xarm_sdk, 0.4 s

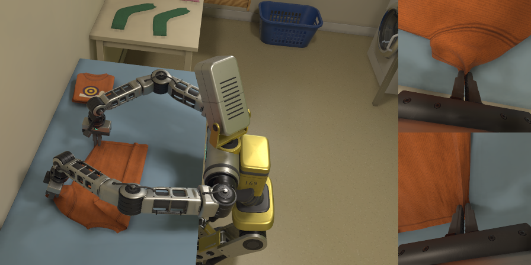R 568 -158 16, 5 0 -100, 100 1 5, 5. L 664 148 34, 33 0 -94, -1 100 0, 5. Base. Camera 183 1096 1368, -2 -72 -70, -99 -6 10
right.set_servo_cartesian([567.8, -158.5, 16.0, 177.4, -0.1, 90.7])
right.set_gripper_position(37)
left.set_servo_cartesian([664.2, 148.1, 34.3, -179.9, 19.5, -179.3])
left.set_gripper_position(36)
base.move(0.0, 0.0, 0.0)

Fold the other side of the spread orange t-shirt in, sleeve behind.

right.set_servo_cartesian([559.6, -158.9, 27.6, 173.3, -0.1, 90.6])
right.set_gripper_position(45)
left.set_servo_cartesian([641.6, 147.6, 66.0, -179.9, 22.1, -179.6])
left.set_gripper_position(52)
base.move(-0.2, 0.0, 0.0)
